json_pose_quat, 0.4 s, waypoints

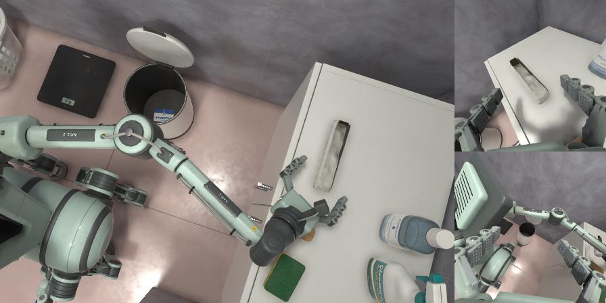R 337 29 1135, -24 78 -58, 94 33 5, 116. L 814 375 886, 39 73 -56, 88 -47 0, 116. Camera 617 254 1727, -4 13 -99, 95 32 1
{"right": {"position": [0.337, 0.029, 1.135], "rotation": [0.360, -0.505, -0.731, -0.285], "gripper": 0.116}, "left": {"position": [0.814, 0.375, 0.886], "rotation": [0.239, -0.757, -0.457, -0.401], "gripper": 0.116}}

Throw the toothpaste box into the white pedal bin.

{"right": {"position": [0.338, 0.029, 1.135]}, "left": {"position": [0.829, 0.405, 0.846], "rotation": [0.249, -0.746, -0.476, -0.394], "gripper": 0.107}}
